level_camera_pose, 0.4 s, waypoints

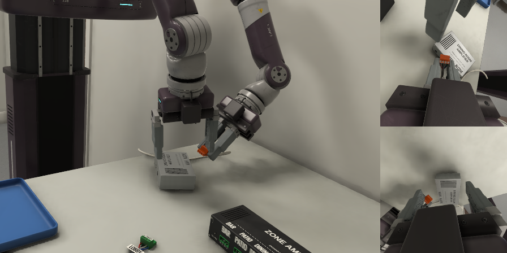R 22 296 712, 8 98 18, -95 13 -27, 94. L 77 327 785, -59 70 -40, -72 -23 65, 19. Camera 1196, 4 33 94, 99 -11 0
R506574428508598518405513473094 L519582446441570460428477565019

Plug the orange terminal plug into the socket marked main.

R505571429511597521408517465072 L514578444439553441421451537000
